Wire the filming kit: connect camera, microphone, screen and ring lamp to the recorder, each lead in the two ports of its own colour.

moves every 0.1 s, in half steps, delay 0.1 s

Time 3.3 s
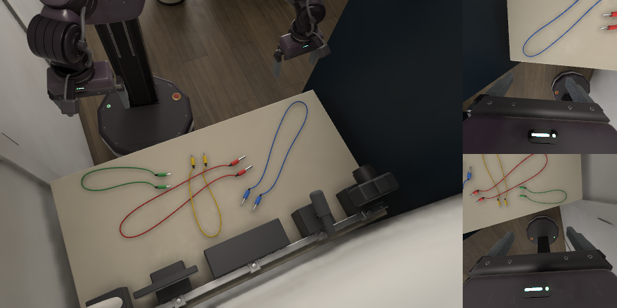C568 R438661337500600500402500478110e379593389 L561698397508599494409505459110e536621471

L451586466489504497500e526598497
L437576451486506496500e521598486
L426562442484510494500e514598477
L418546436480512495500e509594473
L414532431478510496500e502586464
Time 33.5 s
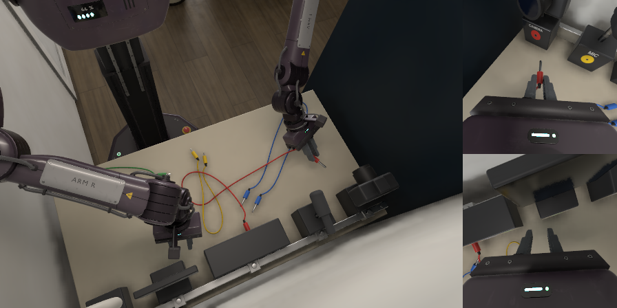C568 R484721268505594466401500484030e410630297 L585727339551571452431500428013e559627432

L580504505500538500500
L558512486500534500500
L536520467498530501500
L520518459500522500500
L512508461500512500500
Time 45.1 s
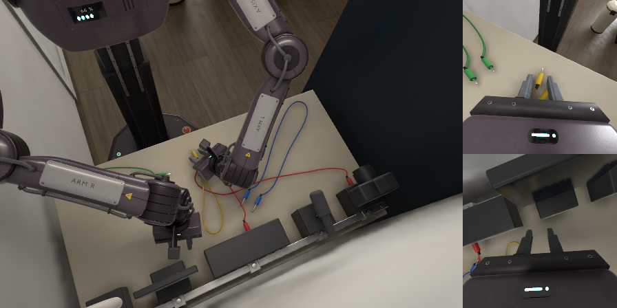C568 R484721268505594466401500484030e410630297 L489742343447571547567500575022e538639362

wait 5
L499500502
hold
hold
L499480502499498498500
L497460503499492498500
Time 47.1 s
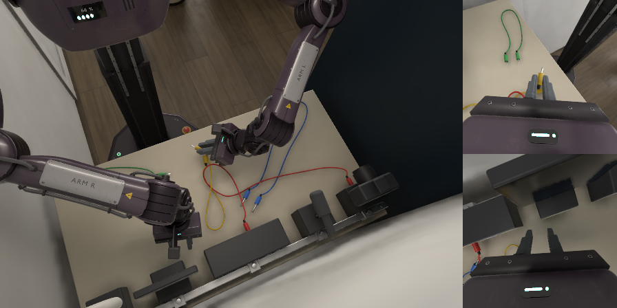C568 R484721268505594466401500484030e410630297 L494722340430571512517500598011e559631392

L542502486500464500500
L542502486500462500500
L542502486500462500500
L542502486498464499500
L543502484498464499500
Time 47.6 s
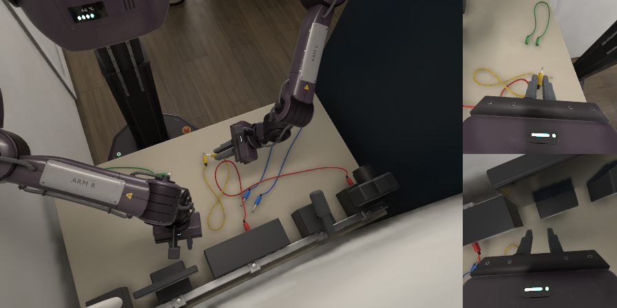C568 R484721268505594466401500484030e410630297 L507723336430571488482499598011e562629406

L544502486500464500500
L544500486500464500500
L544502486500464500500
L546502487500464500500e502488520
L546502487498464501500
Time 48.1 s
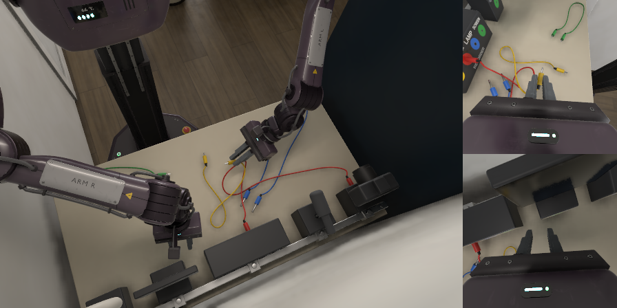C568 R484721268505594466401500484030e410630297 L520724331439571464449500586011e563627417

L546500487498462499500
L547502489499462498500
L546500487500464500500
L546502487500464500500
L549502488500464500500
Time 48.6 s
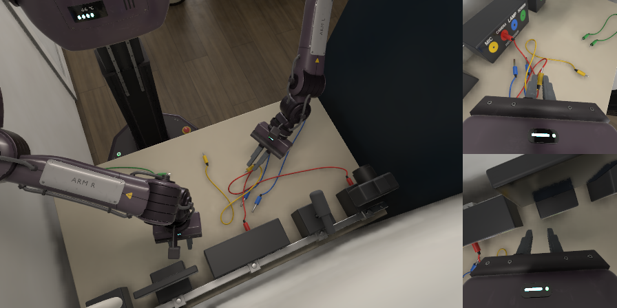C568 R484721268505594466401500484030e410630297 L533724327455571445423500563011e563624423

L549502488500464500500
L547502491500464500500
L547500491499464498500
L547500491499462498500
L547502491500462500500
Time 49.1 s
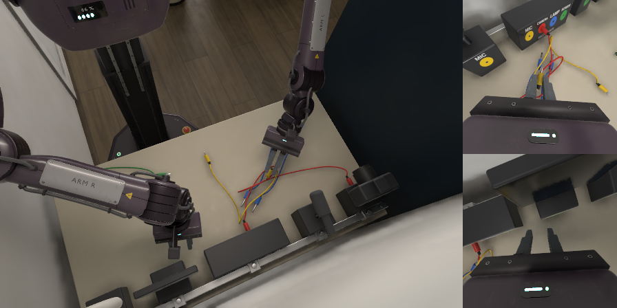C568 R484721268505594466401500484030e410630297 L548726324477571433405500533011e562624426

L547502491500464500500
L547500489499464498500
L543504490499464498500
L538506487500464500500
L533510483500464500500
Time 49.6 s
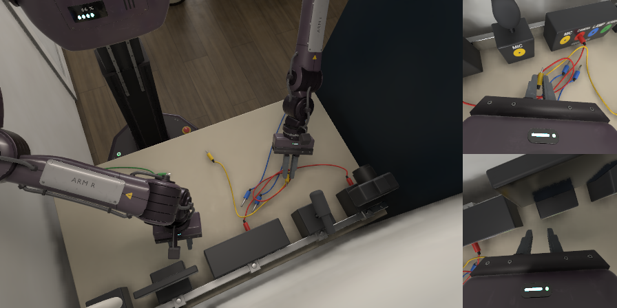C568 R484721268505594466401500484030e410630297 L561727321502571430400500498011e562626426

L523514479500464500500
L519514478499464498500e492532471
L514514477499468498500
L515510473500478500500
L513504471500488500500
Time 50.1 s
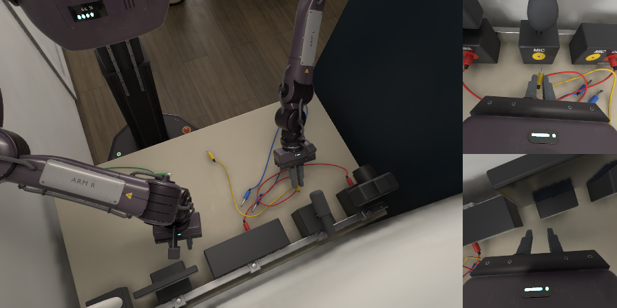C568 R484721268505594466401500484030e410630297 L569731315525571434406500465011e560633420

L507498481
hold
hold
hold
hold
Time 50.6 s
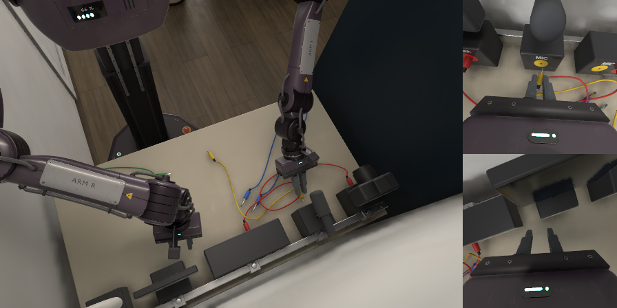C568 R484721268505594466401500484030e410630297 L571732310529571435409500460011e559636417

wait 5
L498498501
hold
hold
L498498499505496503500
L498498499510490506500
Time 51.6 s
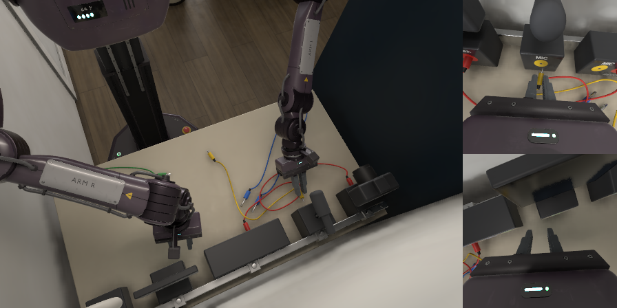C568 R484721268505594466401500484030e410630297 L571732310529572437409500459011e559636417

L498500501515488508500
L498500501519486509500
L500500500517488508500
L500498500512490507500
L496498501507494504500
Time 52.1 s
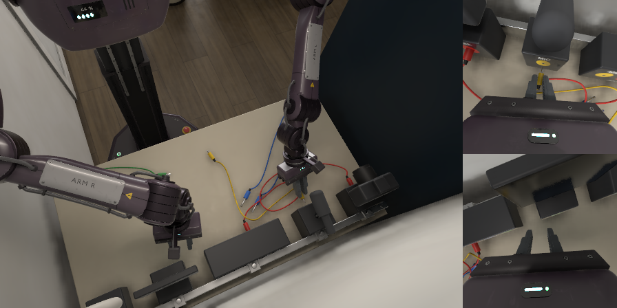C568 R484721268505594466401500484030e410630297 L571732310529582450414500449011e558637413

hold
hold
hold
hold
L501498498502500501500
L502498493
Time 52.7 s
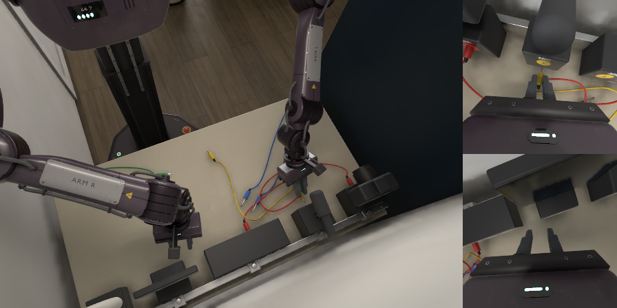C568 R484721268505594466401500484030e410630297 L571732310529583453415500448011e558638412

L502498491
L501498489
L503496489
L504496491
hold
